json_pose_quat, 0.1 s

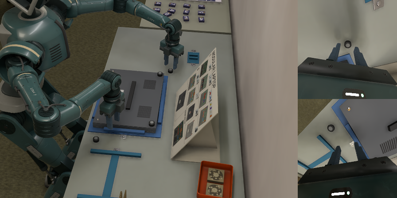R 388 -224 80, 1 0 -100, 35 94 0, 43. L 576 264 37, 0 0 -100, 84 -55 0, 42. Base. Camera 658 -1420 1220, -8 76 -64, 99 12 2
{"right": {"position": [0.388, -0.224, 0.080], "rotation": [0.005, 0.178, 0.984, 0.001], "gripper": 0.043}, "left": {"position": [0.576, 0.264, 0.037], "rotation": [0.001, -0.879, -0.476, 0.002], "gripper": 0.042}, "base": [0.000, 0.000, 0.000]}

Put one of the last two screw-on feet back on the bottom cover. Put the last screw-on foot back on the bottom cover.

{"right": {"position": [0.349, -0.240, 0.077], "rotation": [0.002, -0.035, 0.999, -0.004]}, "left": {"position": [0.576, 0.264, 0.033], "rotation": [0.000, -0.839, -0.544, 0.000]}}
